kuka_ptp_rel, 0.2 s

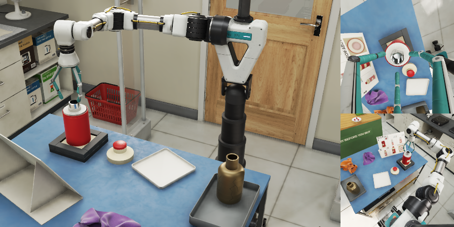R joints 108 81 -98 92 93 -99 -110, 479 -613 262, 0 0 -100, -52 85 0, 79, tips 0 -46 200, 40 23 199, -39 23 199. Torso joints 460. Base. Camera 1888 360 1140, -81 -30 -50, -35 94 0

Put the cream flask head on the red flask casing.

PTP_REL {A1 -0.01, A2 0.03, A3 0.12, A4 0.06, A5 0.00, A6 -0.11, A7 0.03}
GRIP(79.5)
